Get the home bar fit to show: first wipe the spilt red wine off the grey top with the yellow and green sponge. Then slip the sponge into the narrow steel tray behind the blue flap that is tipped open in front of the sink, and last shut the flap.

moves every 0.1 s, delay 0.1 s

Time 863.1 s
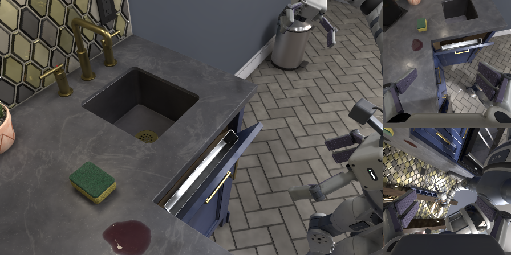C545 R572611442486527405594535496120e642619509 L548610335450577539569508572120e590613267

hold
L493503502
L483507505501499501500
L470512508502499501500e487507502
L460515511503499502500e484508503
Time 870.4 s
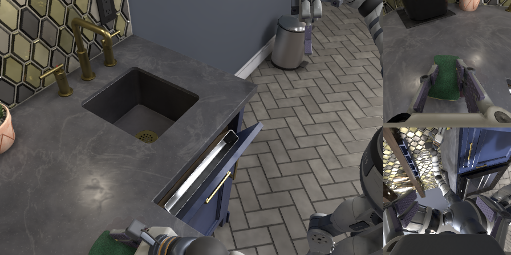C545 R572611442486526405513596525120e641621510 L464661325425558532539500592039e567625275

R500500501505492531500 L521502534
R500500501505492530500 L517502537
R499500500505492528500 L515502535
R499500500504493524500 L513502531
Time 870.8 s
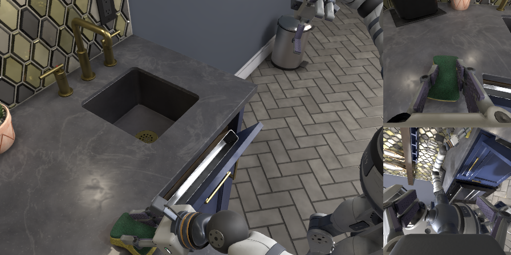C545 R572611442486527405469590530120e641622510 L471661338425558531538500592039e566624277

R500500500503495520500 L511502526
R500500500502497514500 L507502518
L504502510
R499500500500499501500
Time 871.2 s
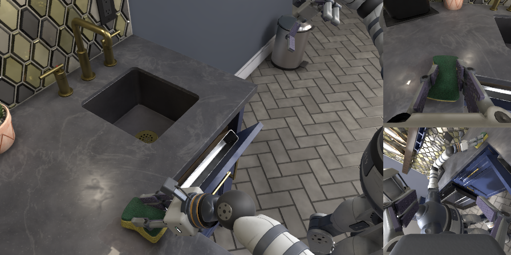C545 R572611442485527405450581530120e641622510 L474661345425558531539501592039e564623279

R500500500
hold
R499501499500500500500 L500500501
R491504495502501503500 L504491504501501499500
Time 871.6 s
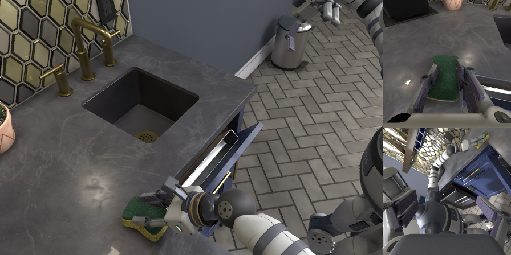C545 R572611442486526405450581530120e641622510 L474661345425558531539500592039e564623279

R482509488503503506500e489501499 L509481509502502498500
R471514480504504510500 L517472516504505497500
R464517475505506513500 L525471523506508495500
R460519471507507516500 L532476530509511494500
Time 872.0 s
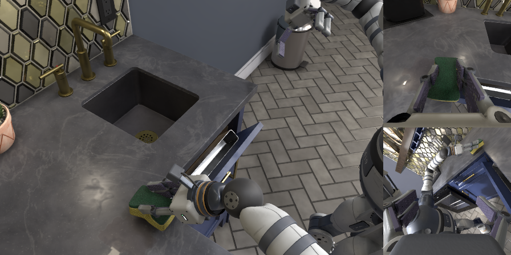C545 R562616435478529407442573536120e634621509 L480652351429559539544494590039e565621278

R459521468508507517500 L537484535511514492500
R460522467509507517500 L539490536511515492500
R461522466509508516500 L539493535511515492500
R464522465510508516500 L536495533511514492500
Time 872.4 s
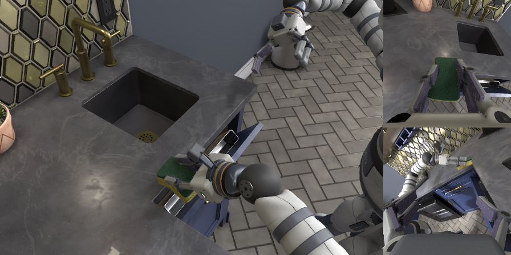C545 R546624421463533413431553549120e623618506 L495646365444558559558477578039e567620277

R466522464511507516500 L532497529510512493500
R468522463512507516500 L525497523508510494500
R471522462512507516500 L519497516506507496500
R474521461512507515500 L511498509
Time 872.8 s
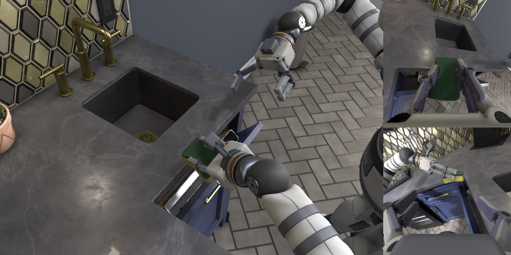C545 R533633406449537422427529562120e611608497 L506645375458555572566464566039e566621277

R477521462512506514500 L504500504502502499500
R481519467511506513500
R484515475510505511500
R489510482508505508500
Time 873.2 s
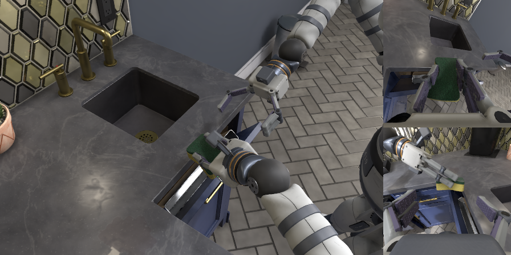C545 R526641392438537431428507569120e604585471 L506645376459554574566462565039e566621277

R492507487506504505500
R495503493503502503500
R498501498
hold
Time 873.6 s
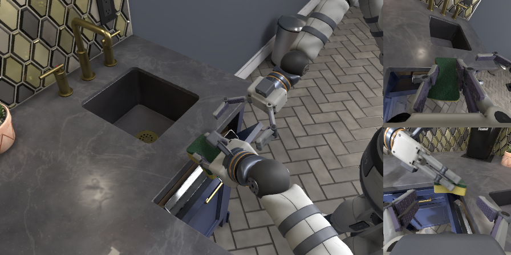C545 R523643389434537435430500571120e603580460 L506645376459554574566462565039e566621277

hold
hold
R495503496
R490505491 L500500500
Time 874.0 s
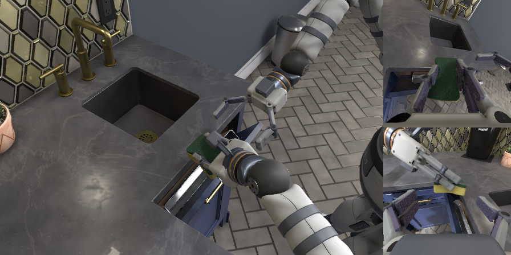C545 R523643388434537435430500571120e602580459 L507645376459554574566462565039e566621277

R485508485
R483510483
R484510484
R485508486500500500460
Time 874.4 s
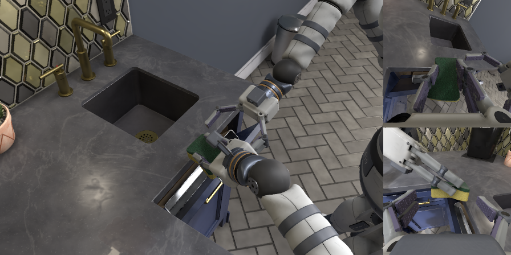C545 R517647382434538435430500571120e596583453 L506645376459554573566462565039e566621277

R489506489500500500460
R492505492500501500460
hold
hold
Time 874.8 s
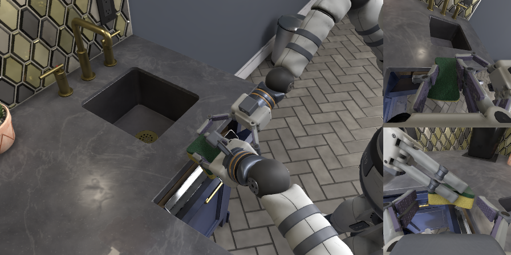C545 R513648379433538436430500572112e592585449 L507645376459554573566462565039e566621277

R500500500500500500466
hold
hold
hold
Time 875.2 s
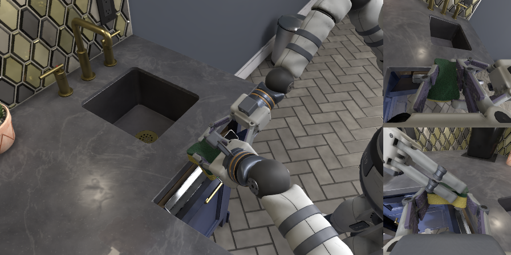C545 R513648379433538436431500572081e593585449 L506645375459554573566462565039e566621277

R501500499500499500497
hold
hold
hold
